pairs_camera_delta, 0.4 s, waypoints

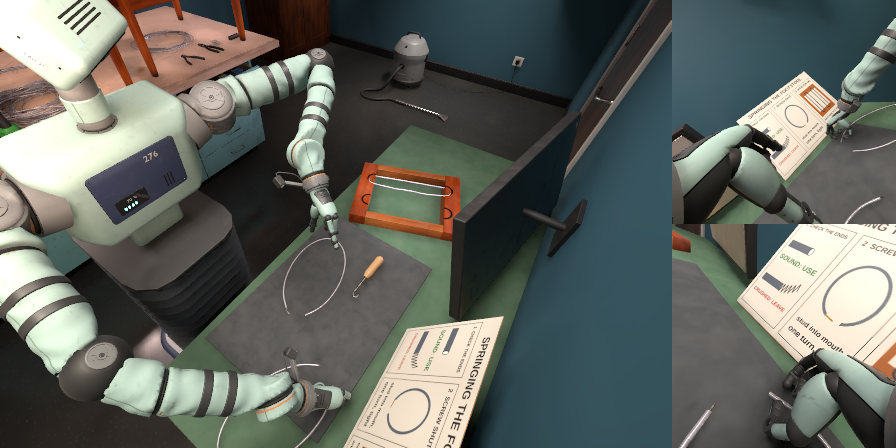R -8 393 746, 6 38 92, 97 18 -13, 10, tips 14 23 90, 15 56 92, 5 36 62. L -29 32 768, -4 88 47, -63 -39 67, 60, tips 12 10 103, 13 -88 104, 5 -37 63. Base. Camera 834, 1 -65 -76

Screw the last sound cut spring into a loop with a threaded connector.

R: position x=-1 y=+5 z=+7 rotation rx=+0.1 ry=+0.1 rz=+0.0 grip=+1 thumb thumb_x=+0 thumb_y=+0 thumb_z=+0 index index_x=+0 index_y=+0 index_z=+0 middle middle_x=+0 middle_y=+0 middle_z=+1 | L: position x=+0 y=+0 z=+0 grip=+1 thumb thumb_x=+0 thumb_y=+0 thumb_z=+0 index index_x=+0 index_y=-2 index_z=-1 middle middle_x=+0 middle_y=+0 middle_z=+0 | base forward=+0 left=+0 turn_left=+0.0
